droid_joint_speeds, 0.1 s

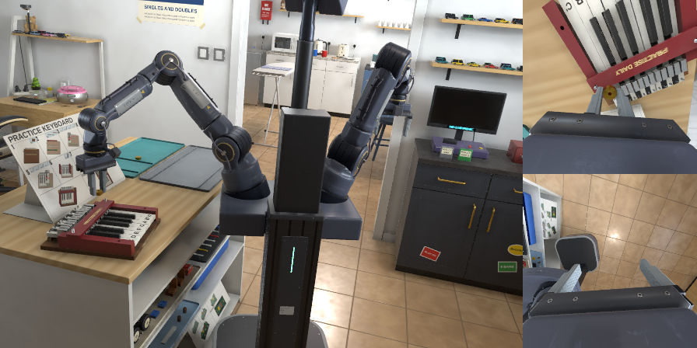R joints 32 -9 2 104 -17 75 -27, 286 -426 1108, 0 0 -100, 0 -100 0, 110. L joints 64 27 -67 92 41 64 91, -86 615 963, 0 0 -100, -77 64 0, 24. Torso joints 537. Base. Camera -1402 216 1544, 93 -8 -35, -5 -100 8

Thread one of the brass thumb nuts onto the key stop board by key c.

[0.00, 0.00, 0.00, 0.00, 0.00, 0.00, 0.00, 0.00, 0.99, 0.40, 0.19, -0.57, 0.41, 0.41, 0.19, 1.00, 0.000, 0.000, 0.000, 0.00]
